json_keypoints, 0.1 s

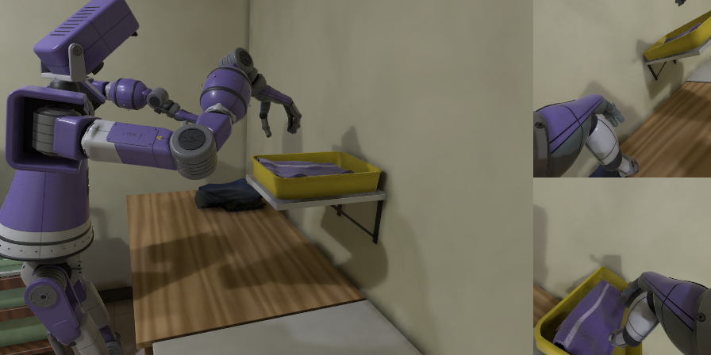R 560 -144 526, 17 0 -99, 99 1 17, 51, tips 15 14 124, 21 80 126, 4 80 126, -12 80 122. L 424 355 390, 25 -7 -97, -93 25 -26, 68, tips 15 -5 125, 21 -89 125, 4 -89 125, -13 -89 122. Base. Camera 134 -1157 731, 34 89 -30, 94 -35 4
{"right": {"points": [539.7, -144.4, 644.7, 525.5, -144.4, 520.4, 595.2, -144.0, 532.6], "thumb": [14.9, 14.1, 124.4], "index": [21.3, 79.7, 125.6], "middle": [4.0, 79.9, 125.6], "ring": [-12.4, 79.7, 122.0]}, "left": {"points": [394.0, 363.0, 506.2, 382.9, 365.4, 378.9, 465.4, 343.7, 401.9], "thumb": [14.8, -5.3, 124.6], "index": [21.5, -88.6, 125.4], "middle": [3.8, -88.6, 125.2], "ring": [-13.0, -89.1, 121.9]}, "base": [0.0, 0.0, 0.000]}

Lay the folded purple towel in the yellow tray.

{"right": {"points": [518.1, -149.8, 652.8, 502.5, -149.8, 527.5, 579.1, -149.4, 542.3], "thumb": [14.9, 10.4, 124.4], "index": [21.3, 82.8, 125.6], "middle": [4.0, 83.0, 125.6], "ring": [-12.4, 83.9, 122.0]}, "left": {"points": [394.0, 362.9, 506.4, 378.6, 366.5, 377.8, 469.7, 342.5, 403.3], "thumb": [14.8, -0.6, 124.6], "index": [21.5, -92.7, 125.3], "middle": [3.8, -93.2, 125.1], "ring": [-13.0, -93.7, 121.9]}, "base": [-0.1, 0.0, 0.000]}
